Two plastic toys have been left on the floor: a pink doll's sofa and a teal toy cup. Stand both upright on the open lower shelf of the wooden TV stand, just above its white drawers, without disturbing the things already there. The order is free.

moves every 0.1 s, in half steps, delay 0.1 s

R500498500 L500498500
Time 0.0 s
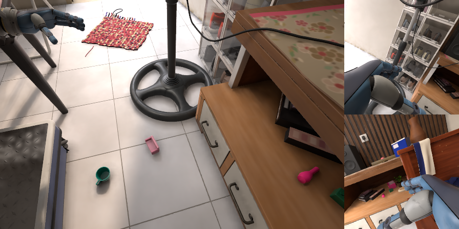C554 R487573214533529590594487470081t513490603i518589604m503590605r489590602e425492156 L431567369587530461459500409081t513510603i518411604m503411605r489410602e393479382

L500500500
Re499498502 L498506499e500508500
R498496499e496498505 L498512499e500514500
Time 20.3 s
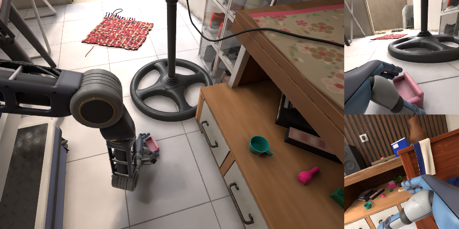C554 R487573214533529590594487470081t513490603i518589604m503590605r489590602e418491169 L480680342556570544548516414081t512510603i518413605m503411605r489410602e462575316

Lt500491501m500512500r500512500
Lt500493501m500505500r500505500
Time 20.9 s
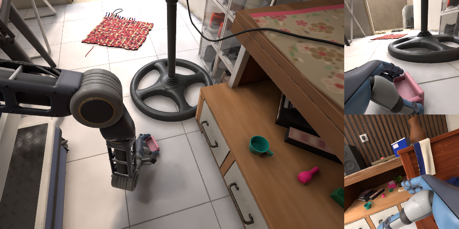C554 R487573214533529590594487470081t513490603i518589604m503590605r489590602e418491169 L480680342557570544548516414070t513501604i518418606m503418605r489419602e462574316

Lm500505500
hold
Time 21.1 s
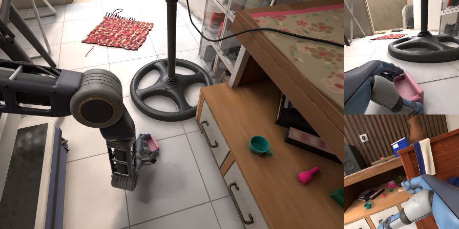C554 R487573214533529590594487470081t513490603i518589604m503590605r489590602e418491169 L480680342557570544548516414069t513500604i518419606m503418605r489419602e462574316

hold
L500482500
L504464501
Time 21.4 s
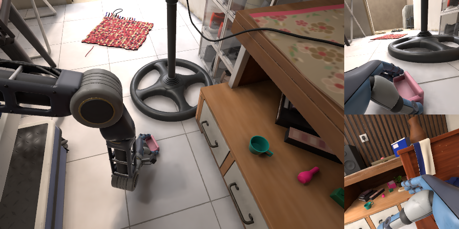C554 R487573214533529590594487470081t513490603i518589604m503590605r489590602e418491169 L480679342556570544548516414069t513500604i518419606m503418605r489419602e462574316

L513448502500502500500
L522438501500506500500
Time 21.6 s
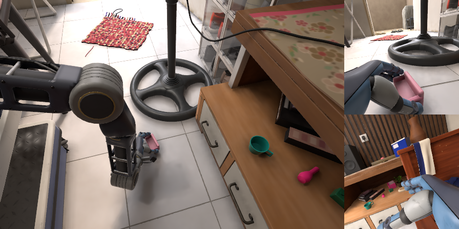C554 R487573214533529590594487470081t513490603i518589604m503590605r489590602e418491169 L481673342557570543547515413069t513500604i518419606m503418605r489419602e464568317

L538426503500510500500
L551420505500514500500e509424514
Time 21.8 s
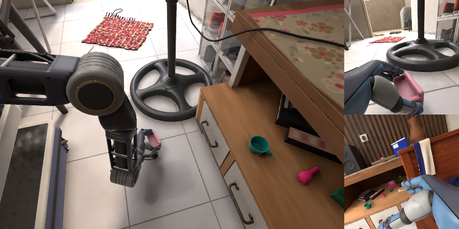C554 R487573214533529590594487470081t513490603i518589604m503590605r489590602e418491169 L483668342558570542545515412069t513500604i518419606m503418605r489419602e465565317

L558418509501518498500e507422510
L560418510501520498500e504420508
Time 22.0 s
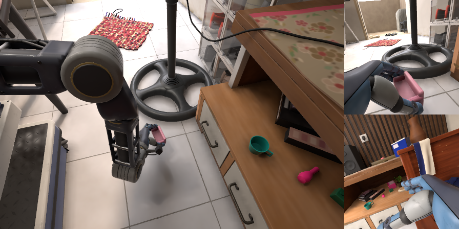C554 R487573214533529590594487470081t513490603i518589604m503590605r489590602e418491169 L491657343561570538538516409069t513500604i518419606m503418605r489419602e466552319

L560418507500522500500t498491500r501503501
L562416507500522500500
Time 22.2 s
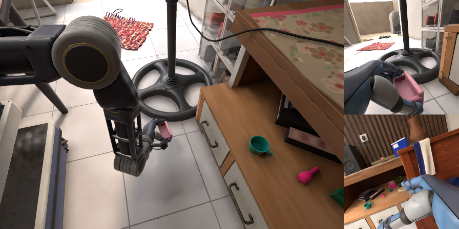C554 R487573214533529590594487470081t513490603i518589604m503590605r489590602e418492169 L496651343563570534533516407069t513500604i518419606m503418605r489419602e466548319

L562418507500524500500
L564418508500526500500
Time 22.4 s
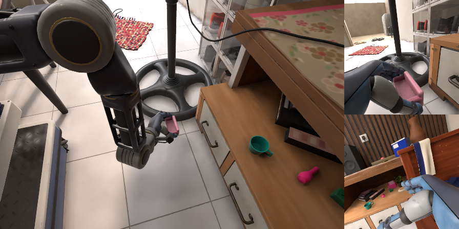C554 R487573214533529590594487470081t513490603i518589604m503590605r489590602e418491169 L503642344566570528525516404069t512500604i518419606m503418605r490419602e466539320

L567420507500526500500
L568424506500524500500i500501500r500502500
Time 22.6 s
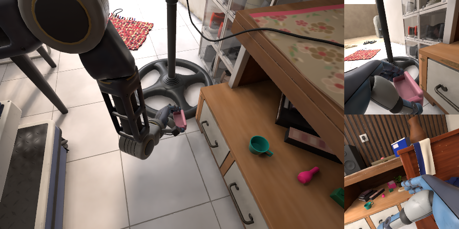C554 R487573214533529590594487470081t513490603i518589604m503590605r489590602e418491169 L510634344568570522515516402069t512500604i518419606m503418605r490419602e465531320

L571426505501522498500
L574430508501522498500
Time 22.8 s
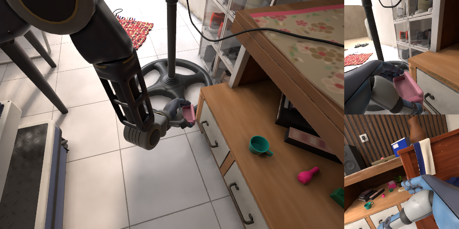C554 R487573214533529590594487470081t513490603i518589604m503590605r489590602e418491169 L517626344569570516507516401069t512500604i518419606m503418605r490418602e463524321

L570438510500518500500
L563448509500514500500
